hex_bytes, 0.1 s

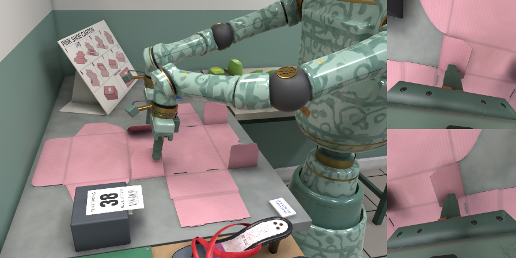R -129 481 945, -15 99 -3, -22 0 98, 0. L -86 482 747, -15 99 -4, -21 0 98, 0. Base. Camera 534, 1 47 88, 100 -3 0

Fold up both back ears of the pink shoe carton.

7F07D78657FF81F801FFF7EE82C8657FD82A7FDFFF800800800
